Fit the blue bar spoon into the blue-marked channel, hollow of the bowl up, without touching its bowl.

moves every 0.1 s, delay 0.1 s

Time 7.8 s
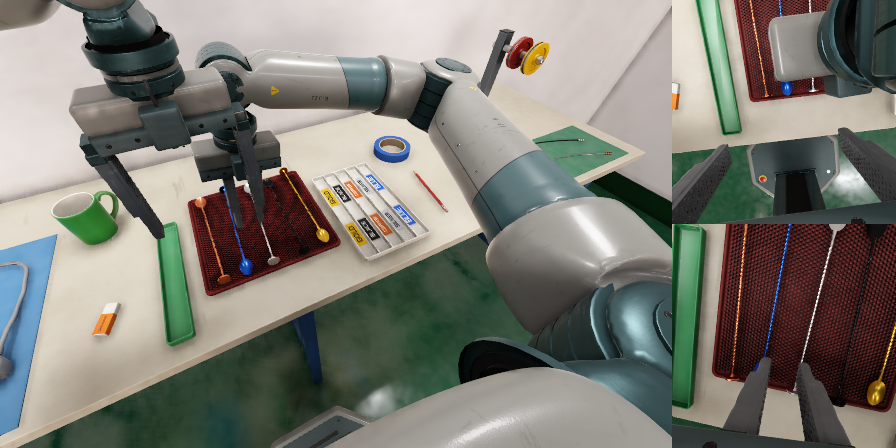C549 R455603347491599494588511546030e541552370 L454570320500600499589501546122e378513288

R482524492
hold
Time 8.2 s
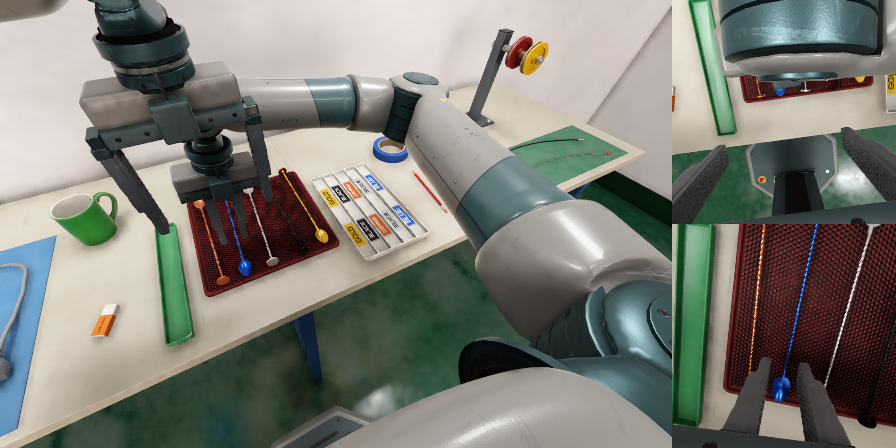C549 R445612344495600495589507545030e529555368 L457569321500600499589501545128e380512288

hold
hold
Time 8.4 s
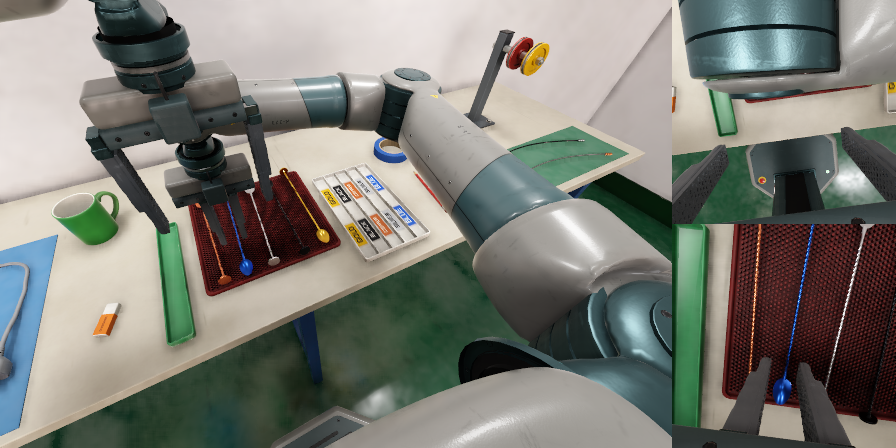C549 R445613344499600498591502542030e527554368 L457569321500600500589500545128e380512289

R501499500 L501500499
hold
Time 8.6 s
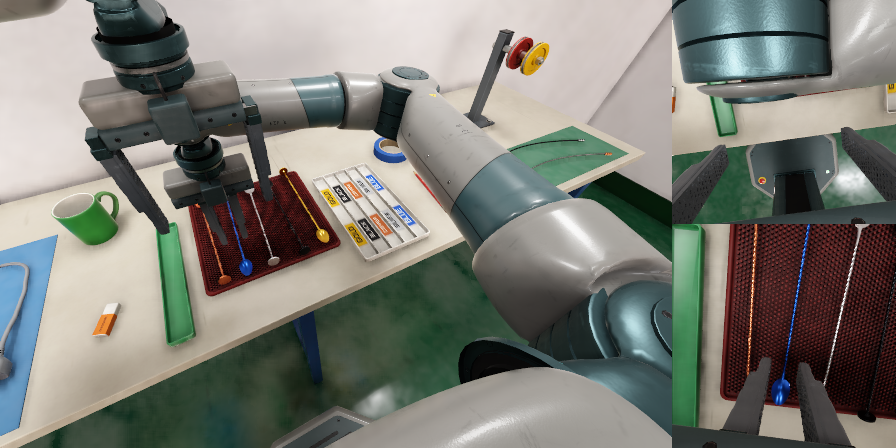C549 R445613345500600499591500542030e526553368 L457569321500600500590500545128e380512289

R501498499
R501498498
L501499499
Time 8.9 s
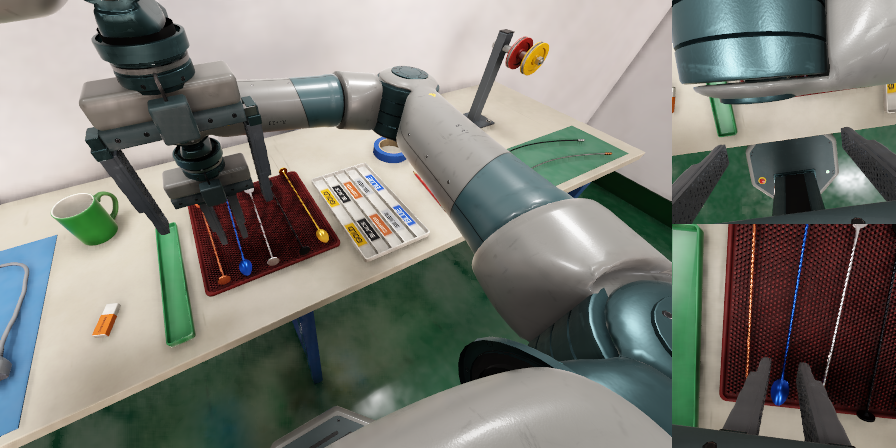C549 R445613345500600500591500541030e526553368 L457569321500600500590500544128e380512289

L501499499
hold
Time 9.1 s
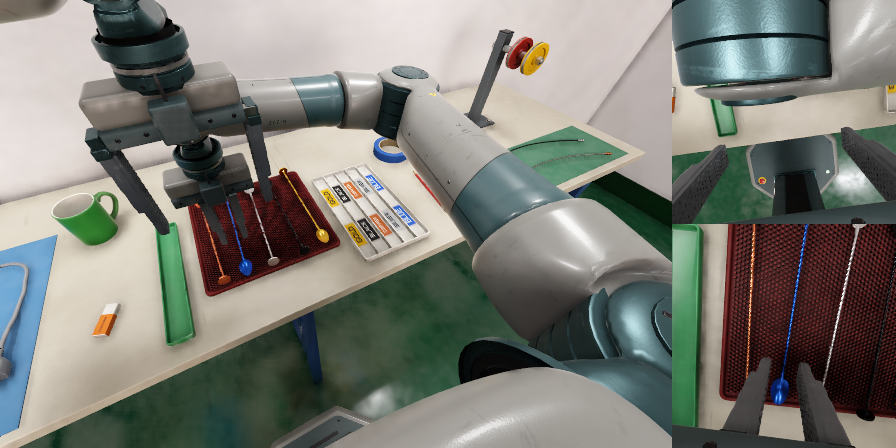C549 R445612344500600500591500541030e526553368 L457569321500600500590500544128e380512289

hold
R497502506
R494506514
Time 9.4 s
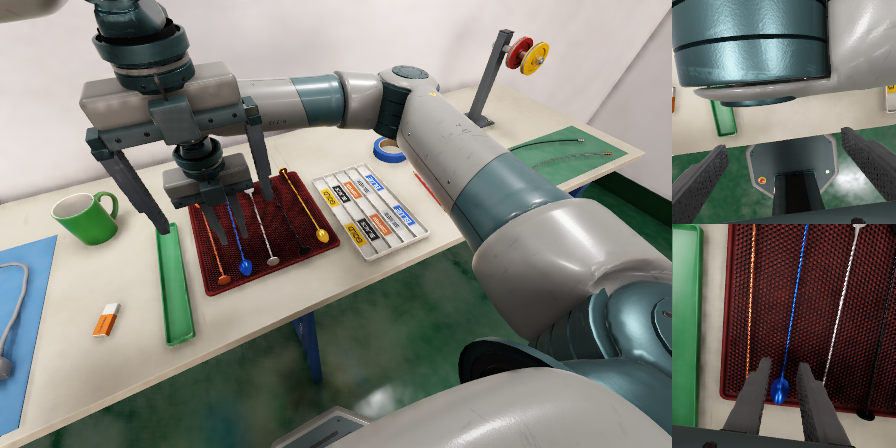C549 R445612344500600500591500541030e526553368 L457569321500600500590500545128e380512289

R490512524
R488518530
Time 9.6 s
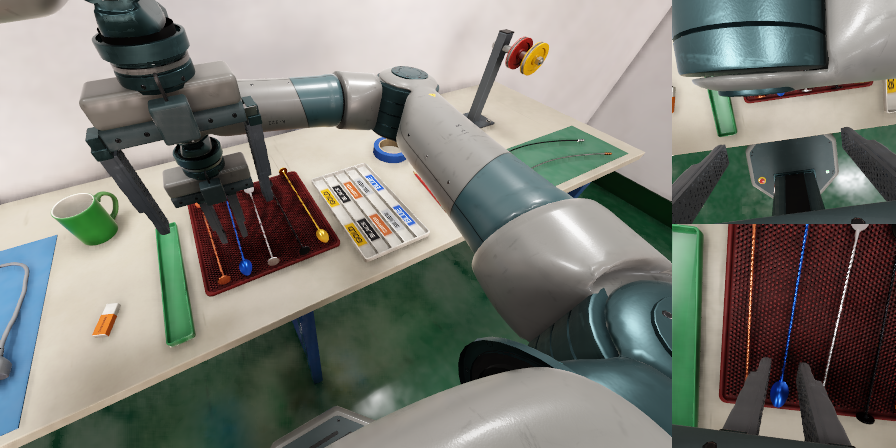C549 R445613346500600500591500541030e526553368 L457569321500600500590500545128e380512289

R489521526
R493521518
